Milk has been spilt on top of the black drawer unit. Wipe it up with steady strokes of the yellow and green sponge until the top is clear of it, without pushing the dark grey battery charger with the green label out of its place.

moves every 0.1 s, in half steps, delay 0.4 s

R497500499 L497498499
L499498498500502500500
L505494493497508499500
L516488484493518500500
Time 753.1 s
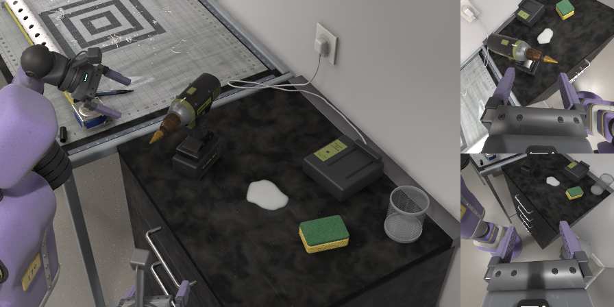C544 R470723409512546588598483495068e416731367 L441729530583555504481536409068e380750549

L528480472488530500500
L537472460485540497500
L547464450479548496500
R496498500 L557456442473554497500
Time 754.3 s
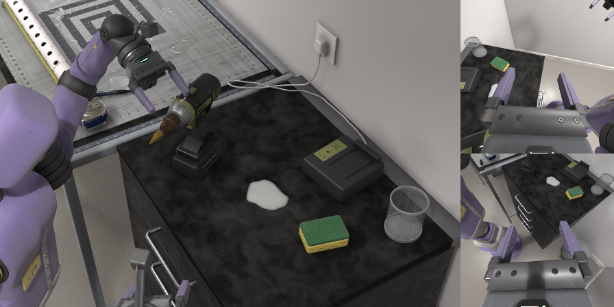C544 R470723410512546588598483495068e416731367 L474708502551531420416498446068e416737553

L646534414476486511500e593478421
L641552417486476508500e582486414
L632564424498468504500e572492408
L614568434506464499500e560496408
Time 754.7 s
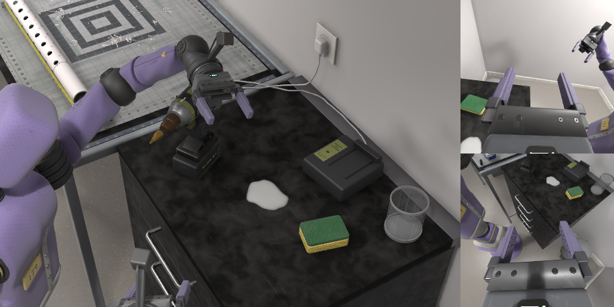C544 R470723410512546588598483495068e416731367 L505707483540509409412477459068e439731541

L596564442511464496500e550498407
L580554454516466491500e537498407
L562542464518470487500e526502413
L546528471518472487500
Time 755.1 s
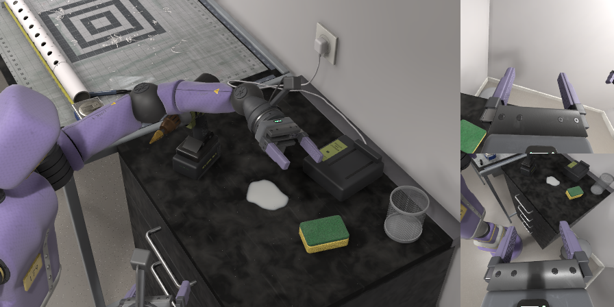C544 R470723409512546588598483495068e416731366 L535720466557507418422472444068e455728523

L531518478516476488500
L519510485514482488500
L510504490508488491500
L501500495506492494500
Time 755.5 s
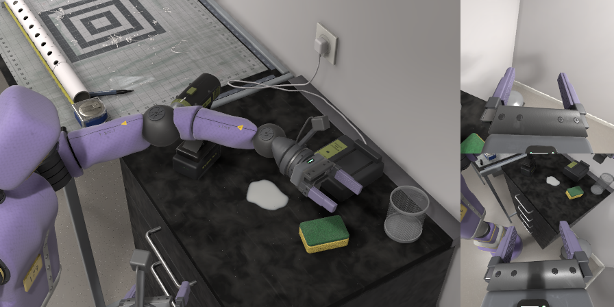C544 R470723409512546588598483495068e416731367 L551730457574511434435485425068e461728506

hold
hold
hold
L492498502
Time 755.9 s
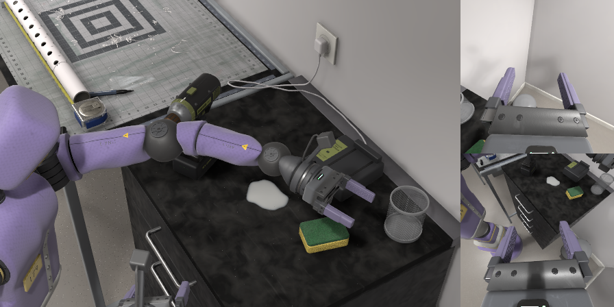C544 R470723409512546588598483495068e416731366 L555731454581511442442495418068e462729499

hold
L493500500499500498500
L493504495495498496500
L493512492493494495500
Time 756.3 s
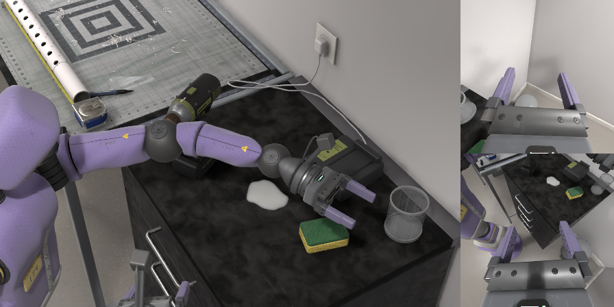C544 R470723409512546588598483495068e416731367 L555731455581511443443496418068e462729499

L497520490492490493500
L498524492488482491500
L498532501487474494500
L498540517488468500500e501554495
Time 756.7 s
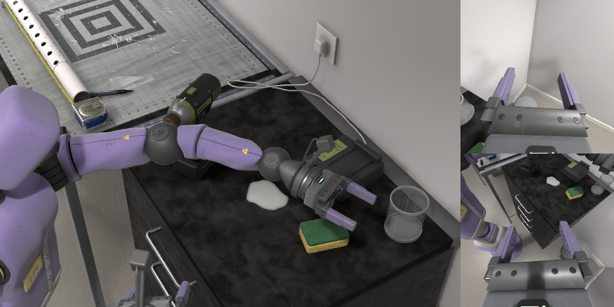C544 R470723409512546588598483495068e416731367 L556733453583506445445494417068e462731499

L497548534491460505500e500566496
L494562554497454515500e495564499
L487568570501454522500e494560501
L479576584505456532500e490558506
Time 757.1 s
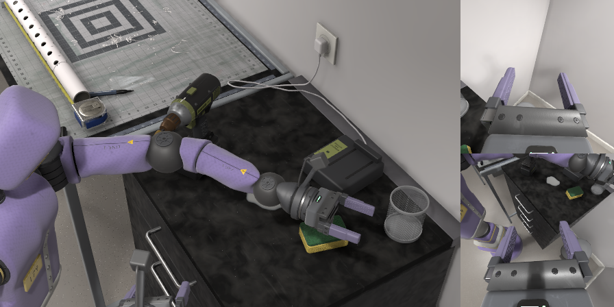C544 R470723409512546588598483495068e416731366 L557740453591499459460489409068e463740500

L469580591507458540500e487554505
L462580591510464545500e485550502
L455576586510472545500e484544505
L451568579509478543500e484536505
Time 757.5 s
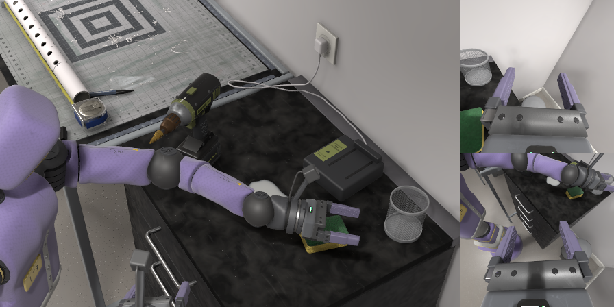C544 R470723409512546588598483495068e416731366 L554758470598520496499486401068e461753503

L455554565506484538500e488526503
L461540548504490530500e491518501
L472524532502494520500e496510498
L486510515502496508500
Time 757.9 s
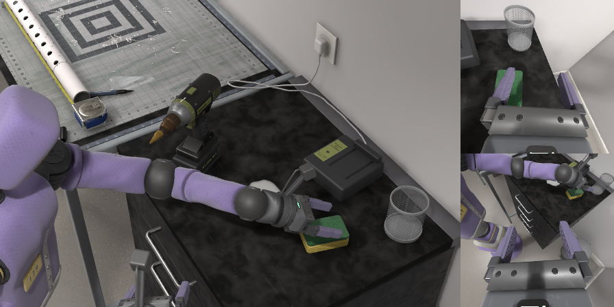C544 R470723409512546588598483495068e416731367 L546773486587547515520495402068e457764506

hold
hold
L498496501500500500500
hold
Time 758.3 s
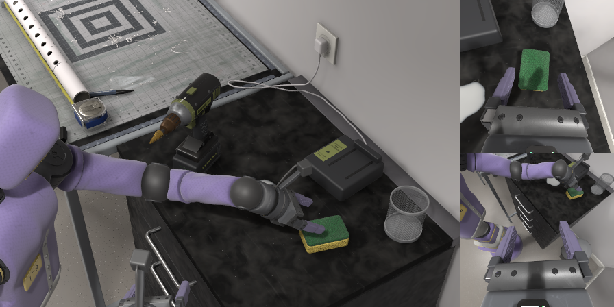C544 R470723409512546588598483495068e416731367 L540779493577560520525500403068e454767508

L501504502
L508520502
L513532502
L516536504
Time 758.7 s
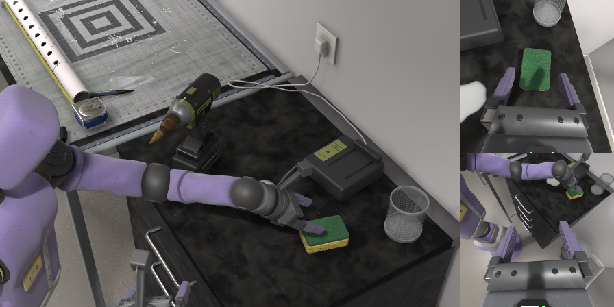C544 R470723409512546588598483495068e416731367 L540779493577560520525500403068e455767508

L516536507500502500500
L515534505
L512530505
L512528505
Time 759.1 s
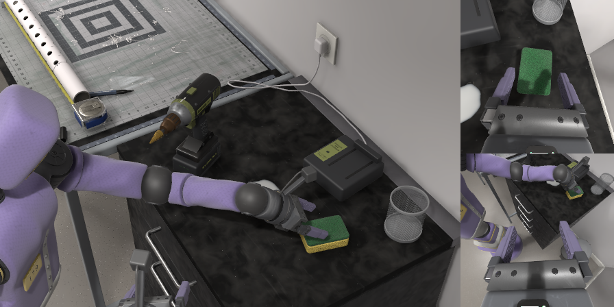C544 R470723409512546588598483495068e416731367 L544786494577560521525500403068e455767505

L509524504
L504514502
L498506501
hold
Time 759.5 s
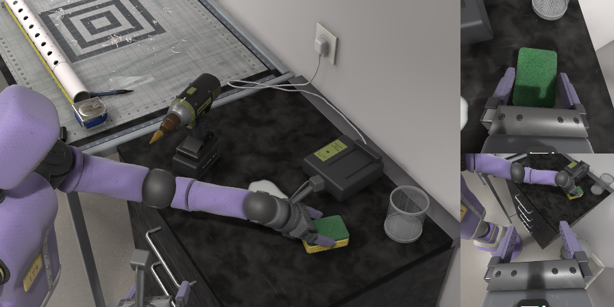C544 R470723409512546588598483495068e416731367 L548793495577561520525500403068e456766502

hold
L494498501499500498480
hold
hold
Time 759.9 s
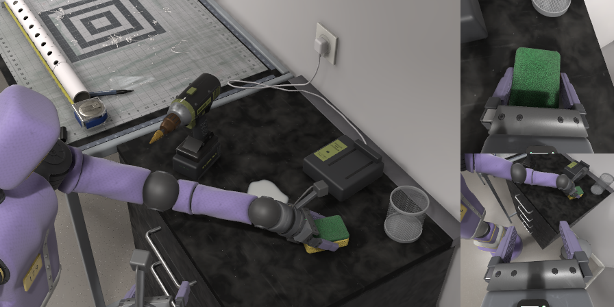C544 R470723409512546588598483495068e416731366 L549796495577560520525500403068e457765500

hold
hold
L494498501
hold
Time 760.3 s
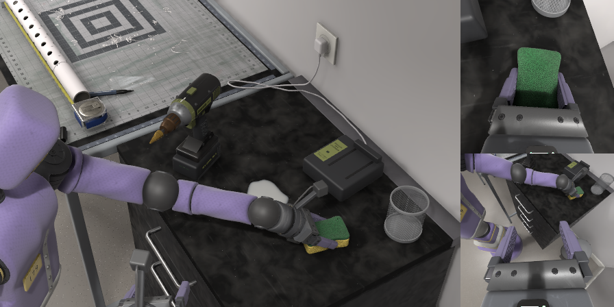C544 R470723409512546588598483495068e416731367 L549796495578560520524500403051e457765500

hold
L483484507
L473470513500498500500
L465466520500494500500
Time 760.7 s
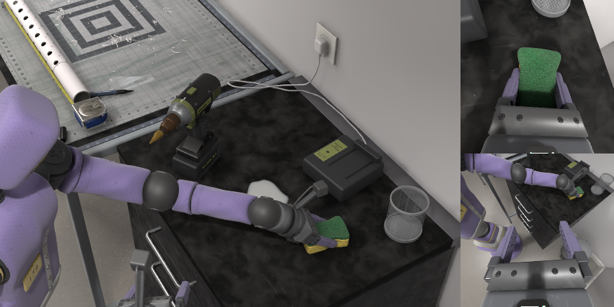C544 R470723409512546588598483495068e416731367 L549796495578560520524500403050e457765500

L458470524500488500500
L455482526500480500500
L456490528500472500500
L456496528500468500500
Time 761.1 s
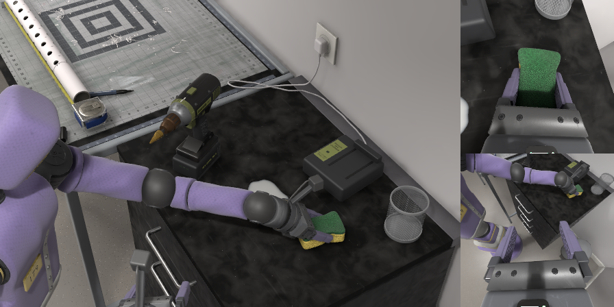C544 R470723409512546588598484495068e416731367 L545791497577560521526500404055e455768506

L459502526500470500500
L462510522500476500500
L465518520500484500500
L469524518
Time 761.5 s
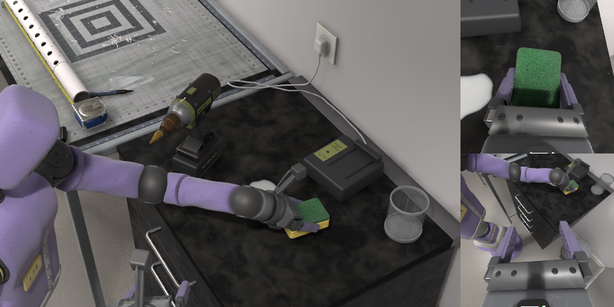C544 R470723409512546588598484495068e416731367 L536789503572560535544500410064e451772510

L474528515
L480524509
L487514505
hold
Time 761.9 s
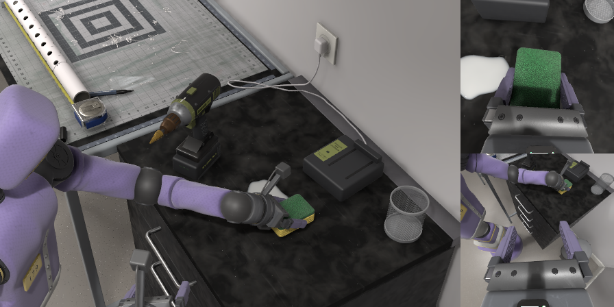C544 R470723409512546588598484495068e416731367 L529793507567560543554500416061e448775513

L497502502
hold
hold
L487500514
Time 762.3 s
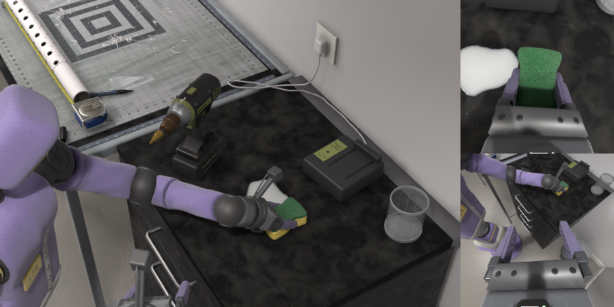C544 R470723409512546588598483495068e416731367 L527796508567560543554500416050e445777515

L478500531
L469500543
L466502549
L465502552e470502536
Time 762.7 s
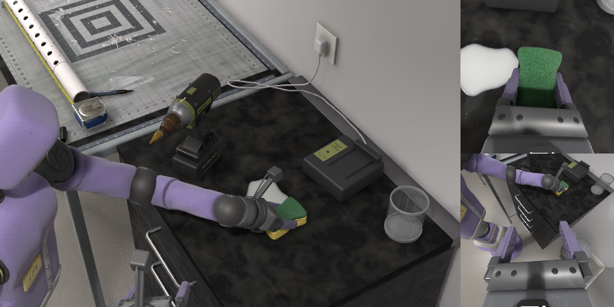C544 R470723409512545588598484495068e416731367 L526796509567560543554500416050e445777516

L466500554
L466500554
L465500555
L464500553
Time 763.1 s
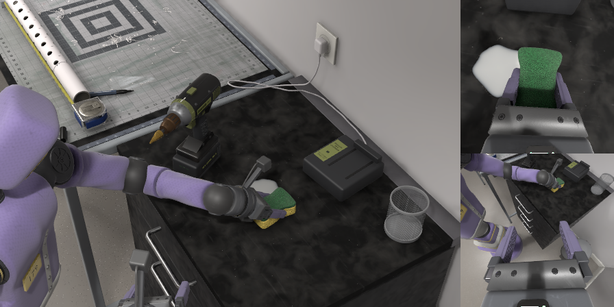C544 R470723409512545588598483495068e416731367 L519796519568560543554500416050e438777525

L468502553
L489502550
L511500540
L527500507
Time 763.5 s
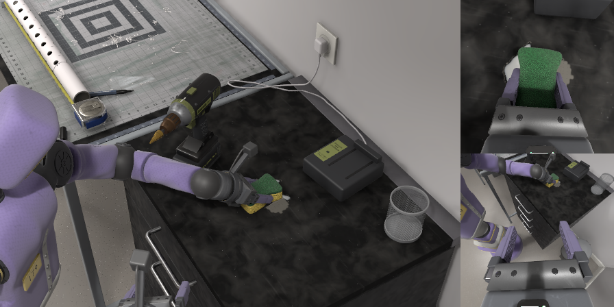C544 R470723409512545588598483495068e416731367 L512796530567560543554499416050e430775535

L534502476
L534500455
L532500447
L531500445
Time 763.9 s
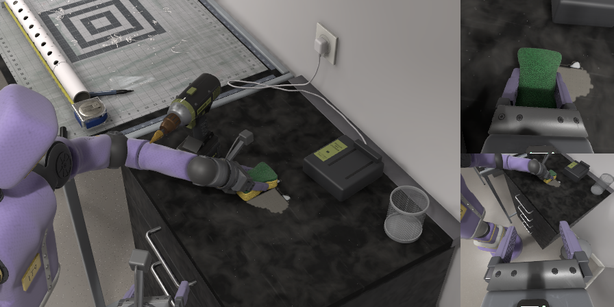C544 R470723409512546588598483495068e416731367 L514796537567560543554500416050e429772537

L531500445
L532498447
L528498449
L522500458
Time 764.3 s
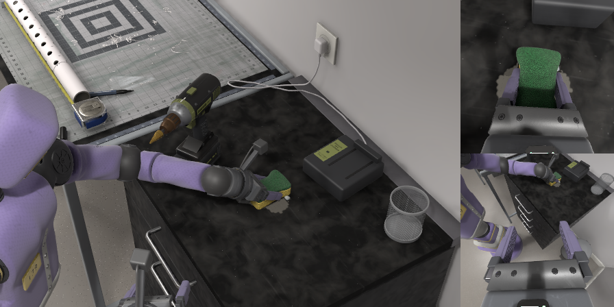C544 R470723409512546588598483495068e416731367 L521797527567560544555500416050e438775528

L515500470
L509500483
L502500492
hold
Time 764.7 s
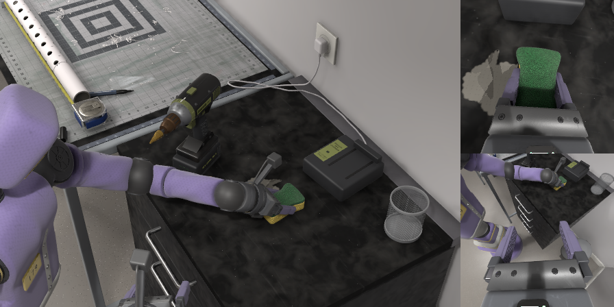C544 R470723409512546588598484495068e416731367 L528797517567560544555500416050e444775519

hold
L504486491
L513470483
L523464475500504500500
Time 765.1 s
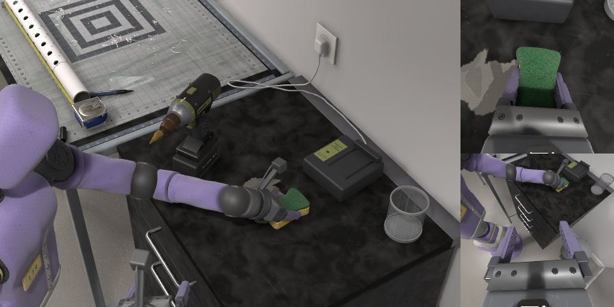C544 R470723409512546588598483495068e416731367 L529796515567560544555500416050e446775517

L529466467500510500500
L532476463500520500500
L532488463499528498500
L532496463499532498500
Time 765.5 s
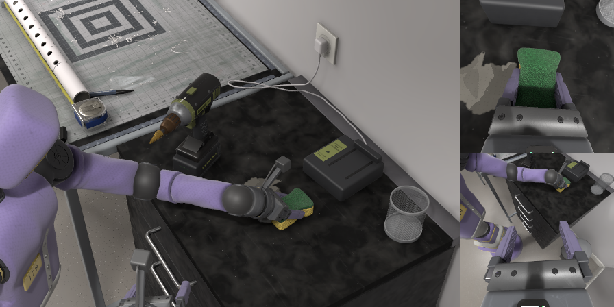C544 R470723409512546588598484495068e416731367 L534791511568560542553500415050e449773514

L530500464500530500500
L528506468500524500500
L523514473499516498500
L519522477
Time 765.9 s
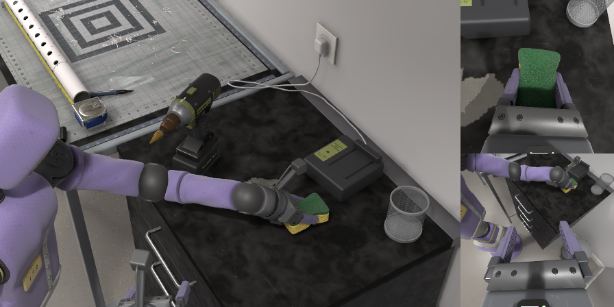C544 R470723409512546588598483495068e416731367 L541789504574560530537500407050e453769510

L516526479
L510518485500502500500
L502510492
L496504498
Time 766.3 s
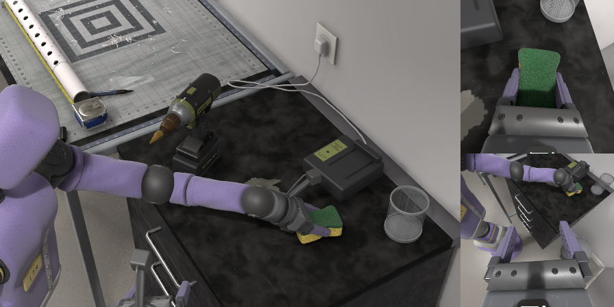C544 R470723409512546588598483495068e416731366 L547793498577560520525500403050e456766504

hold
hold
L494498501500500500518
hold
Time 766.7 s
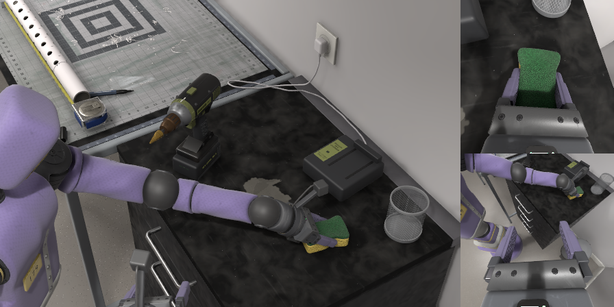C544 R470723409512546588598483495068e416731366 L549796495577560520524500403050e457764500

hold
L494498501
L491496501
L480486498
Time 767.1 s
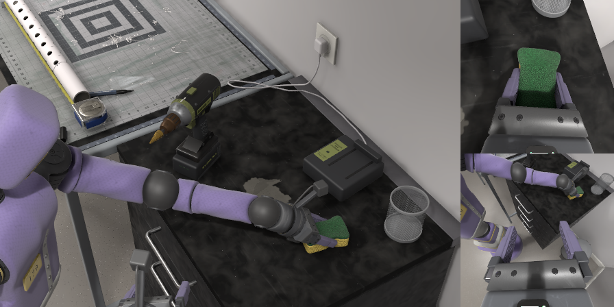C544 R470723409512546588598484495068e416731367 L549796495577560520524500403067e457764500

L466474494
L454468492
L448464490
L450458489
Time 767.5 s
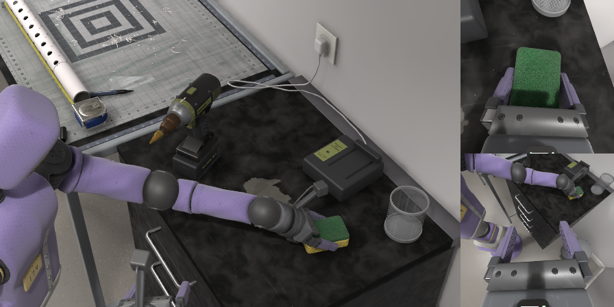C544 R470723409512546588598484495068e416731366 L548795495577560520524500403068e456766502

L449454488e491512512
L447452489
L450450489
L458456492
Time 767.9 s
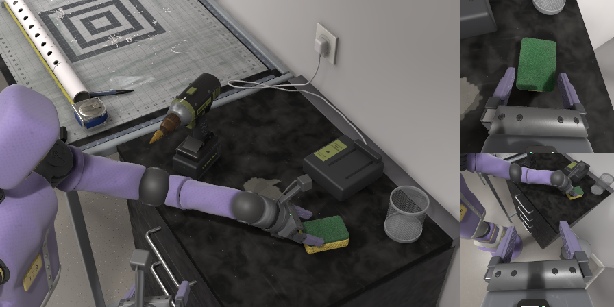C544 R470723409512546588598483495068e416731367 L538787493578560520524500403068e452770509

L468468493
L482482497
hold
hold
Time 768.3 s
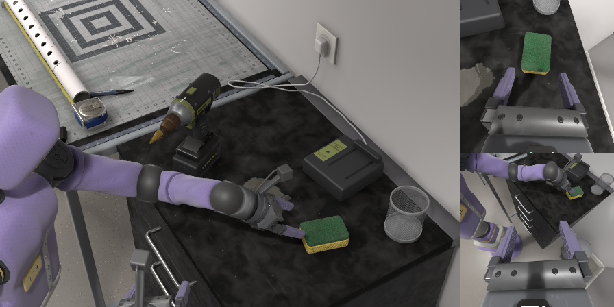C544 R470723409512546588598483495068e416731367 L528777490578560520524500403068e450772512

hold
hold
hold
L496498500
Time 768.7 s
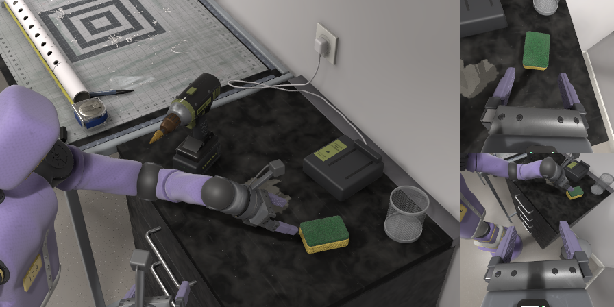C544 R470723409512546588598484495068e416731367 L526775489577560520524500403068e451772513

L494498501
hold
hold
L498498501
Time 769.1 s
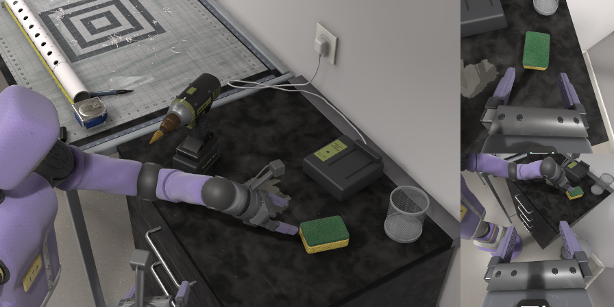C544 R470723409512546588598483495068e416731367 L526775489577560520524500403068e451772513

hold
hold
hold
hold
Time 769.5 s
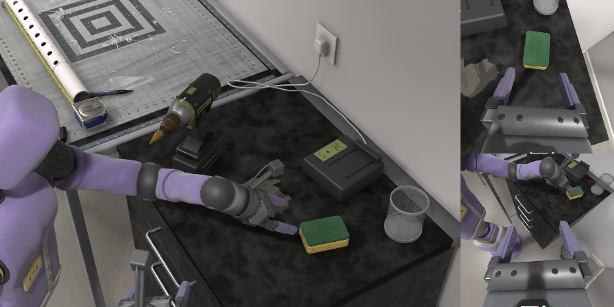C544 R470723409512546588598483495068e416731367 L526775490577560520525500403068e450772513

hold
hold
hold
hold
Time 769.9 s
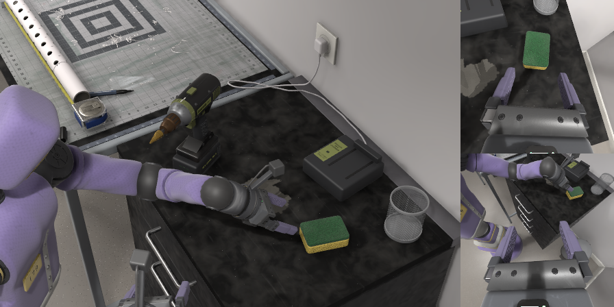C544 R470723409512546588598483495068e416731367 L526775489577560520524500403068e450772513

hold
hold
hold
hold
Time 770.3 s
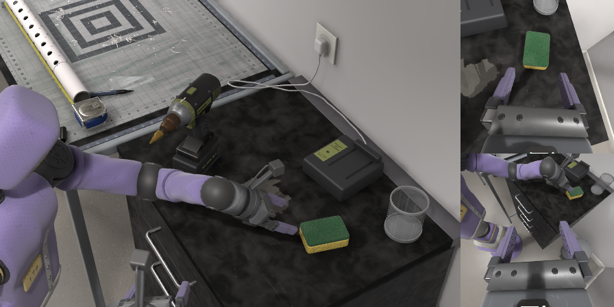C544 R470723409512546588598483495068e416731367 L526775489577560520524500403068e450772513

hold
hold
hold
hold
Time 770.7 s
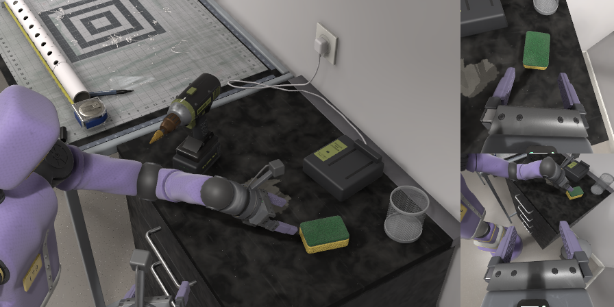C544 R470723409512546588598483495068e416731367 L526775489577560520524500403068e450772513

done
